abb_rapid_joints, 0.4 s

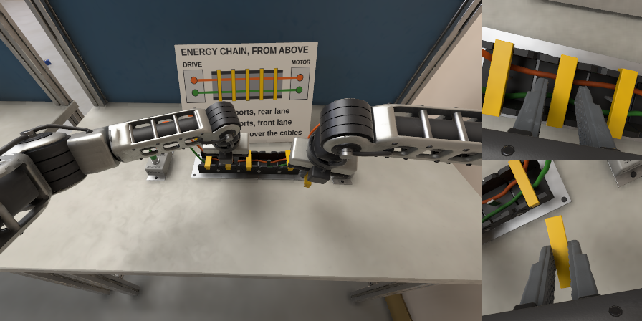R joints 76 46 -88 128 -123 91 96, 394 -157 118, 33 -8 -94, -24 -97 0, 15. L joints 64 19 -82 89 -133 82 70, 501 36 43, 34 0 -94, -2 -100 -1, 29. Torso joints 482. Base. Head 0 50. Camera 117 0 491, 64 0 -77, 0 -100 0
T_ROB_R: MoveAbsJ [75.7,46.0,-88.2,128.0,-123.2,91.5,95.7], vmax, fine, tool0;
T_ROB_R: g_MoveTo 14.9;
T_ROB_L: MoveAbsJ [64.3,18.7,-82.1,89.4,-133.2,81.9,69.5], vmax, fine, tool0;
T_ROB_L: g_MoveTo 29.2;
Set_torso [481.8];
Set_base [0.0,0.0,0.0];
Set_head [0.1,49.9];

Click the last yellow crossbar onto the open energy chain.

T_ROB_R: g_MoveTo 0.3;
T_ROB_L: MoveAbsJ [64.7,18.8,-81.8,90.0,-132.6,82.7,69.6], vmax, fine, tool0;
T_ROB_L: g_MoveTo 32.9;
Set_base [-0.1,0.0,0.0];
